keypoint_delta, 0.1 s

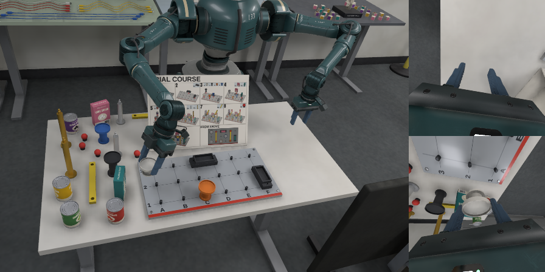R -85 790 748, -30 92 -27, 67 0 -74, 59. L 523 834 1132, 0 100 1, -95 0 -30, 52. Base. Camera 934, 8 65 76, 99 -12 0

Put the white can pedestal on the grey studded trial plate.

R529532473507499485499498504 L500500500 B500500500
